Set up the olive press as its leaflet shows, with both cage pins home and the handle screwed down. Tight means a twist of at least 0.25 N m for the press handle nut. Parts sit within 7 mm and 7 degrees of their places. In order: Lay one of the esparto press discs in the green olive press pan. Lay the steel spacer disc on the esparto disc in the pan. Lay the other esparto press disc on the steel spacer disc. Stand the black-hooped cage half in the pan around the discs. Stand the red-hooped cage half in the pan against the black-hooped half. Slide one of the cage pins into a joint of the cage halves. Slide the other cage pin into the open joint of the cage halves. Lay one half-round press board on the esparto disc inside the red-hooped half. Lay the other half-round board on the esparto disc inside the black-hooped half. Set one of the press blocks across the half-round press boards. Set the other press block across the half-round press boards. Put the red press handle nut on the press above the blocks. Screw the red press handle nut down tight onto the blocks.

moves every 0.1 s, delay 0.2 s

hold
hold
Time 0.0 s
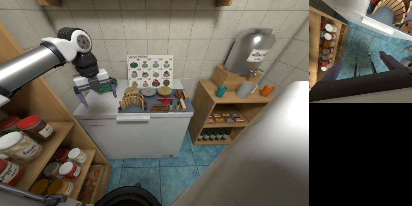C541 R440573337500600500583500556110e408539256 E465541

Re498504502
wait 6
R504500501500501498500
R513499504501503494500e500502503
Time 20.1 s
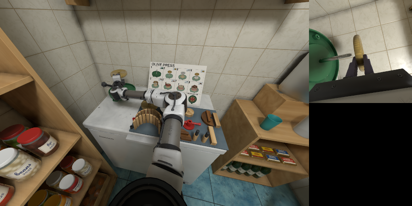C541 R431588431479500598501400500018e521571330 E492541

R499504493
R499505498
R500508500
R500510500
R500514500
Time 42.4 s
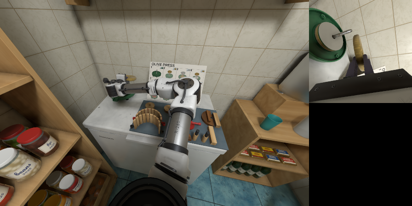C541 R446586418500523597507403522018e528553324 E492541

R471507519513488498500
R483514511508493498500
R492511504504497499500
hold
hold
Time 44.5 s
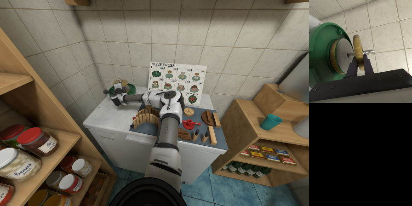C541 R430609429480517597497401516018e518570332 E492541

R499508501497499499500
hold
R499500502
hold
R499500502500500500520
hold
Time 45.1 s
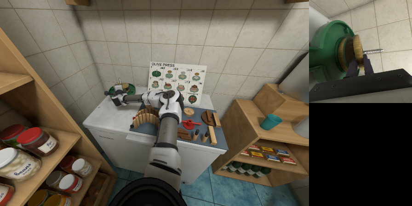C541 R430613429480521596496402521018e517570332 E492541

hold
hold
hold
hold
hold
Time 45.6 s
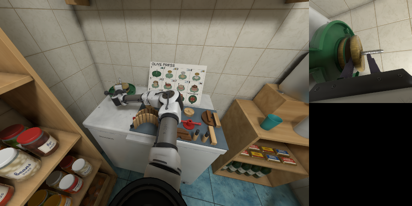C541 R430613430480521596496402521038e517570332 E492541

hold
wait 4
R503497487
R505491477
R506477477e515479493
R505464483498501502500e513472492
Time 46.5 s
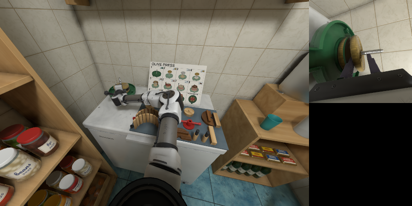C541 R430612428480521596496402521038e518570331 E492541

R510459479492503514500e522474488
R517463471484506527493
R523477464479510535500
R525488461476512538500e542512483
R526499459475515539500e540520483
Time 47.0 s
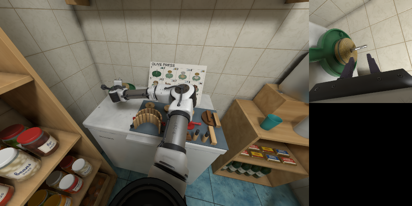C541 R436595414479530593521408534038e533560324 E492541

R526503459474517539500e536524483
R525507458474519538500e533530483
R525508458474521537500e529532483
R526508458473523535500e525535484
R526508458472525534500e522534483
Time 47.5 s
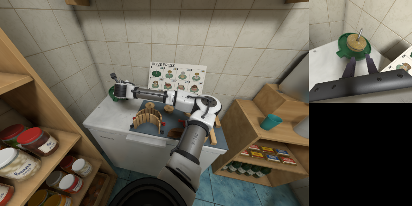C541 R448595395476551583576456549031e548569317 E492541

R526508458472526532500e518531483
R526509458472528530500e518530482
R526507458472530529500e515527482
R525508457472532527500e514526482
R526508457471533525500e512523482
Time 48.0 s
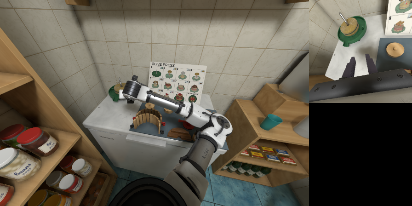C541 R461598373472570565596525514031e559585308 E492541

R526508457471534523500e512521481
R526507457470535521500e512518481
R526506456470536519500e513516479
R526506456470537517500e515507476
R526506456470537514500e522494469
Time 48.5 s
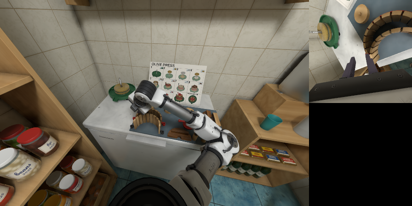C541 R474601351469584544564552444031e566597298 E492541

R526506457470538512500e527479462
R525506457471537510500e526474458
R522505462474533507500e524472458
R518504470478527505500e517477465
R511502483487517503500
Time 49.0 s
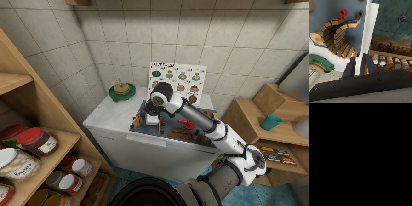C541 R487604329467593519501521402031e577593281 E492541

hold
hold
R500500500499500500500
R500500500
hold
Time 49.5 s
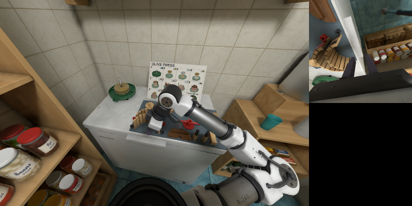C541 R492605321466594509475501403031e581587271 E492541

B503504495
B510511487
B518520477
B526527469
B532533462
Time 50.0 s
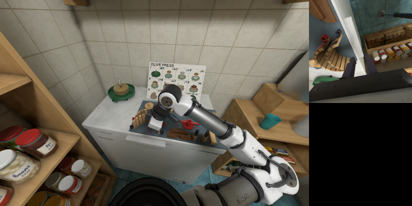C540 R492605321466594509475500403031e581587272 E492541

B536537457
B538539454
B539539453
B537537455
B534534459
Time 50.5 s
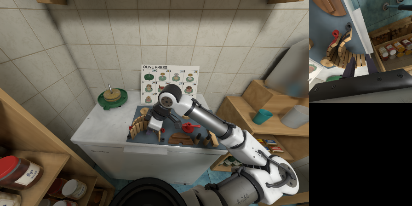C541 R492605321466594509475500403031e581587272 E492541

B529529465
B523523472
B515516481
B507508491
hold
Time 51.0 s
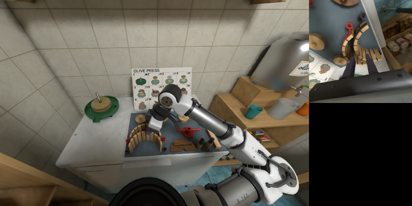C541 R492605321466594508475500403031e582587271 E492541

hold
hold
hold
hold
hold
